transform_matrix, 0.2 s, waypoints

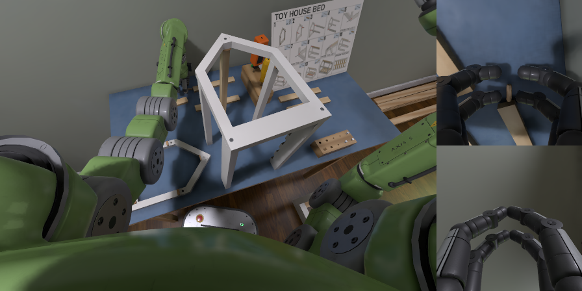R 468 -220 571, 66 56 50, -38 -33 87, 0, tips 19 -9 146, 18 4 146, -18 7 146, -18 -6 146. L 670 248 13, -1 5 -100, 100 10 -1, 17, tips 18 17 131, 18 -17 130, -18 -17 131, -18 17 131. Base. Camera 95 8 630, 43 6 -90, 13 -99 0
right matrix: -0.645 -0.380 0.664 0.468 0.765 -0.325 0.557 -0.220 0.004 0.866 0.500 0.571; gripper: 0.000; thumb: 0.019 -0.009 0.146; index: 0.018 0.004 0.146; middle: -0.018 0.007 0.146; ring: -0.018 -0.006 0.146
left matrix: -0.097 0.995 -0.011 0.670 0.994 0.097 0.049 0.248 0.050 -0.006 -0.999 0.013; gripper: 0.017; thumb: 0.018 0.017 0.131; index: 0.018 -0.017 0.130; middle: -0.018 -0.017 0.131; ring: -0.018 0.017 0.131
base: 0.000 0.000 0.000

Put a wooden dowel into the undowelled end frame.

right matrix: -0.645 -0.380 0.664 0.468 0.764 -0.325 0.557 -0.220 0.004 0.866 0.500 0.571; thumb: 0.019 -0.006 0.145; index: 0.018 0.001 0.144; middle: -0.018 0.003 0.145; ring: -0.018 -0.003 0.144
left matrix: -0.098 0.995 -0.009 0.671 0.994 0.098 0.050 0.248 0.050 -0.004 -0.999 0.006; index: 0.018 -0.017 0.131
